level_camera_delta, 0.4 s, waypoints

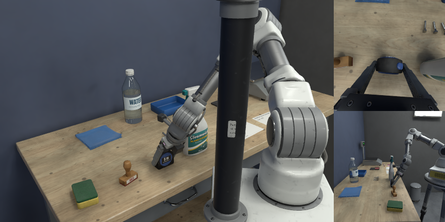R -29 626 948, -30 86 41, 81 0 59, 72. Camera 654, -1 42 91, 100 3 0

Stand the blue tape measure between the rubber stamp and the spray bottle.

R500493499500500500508
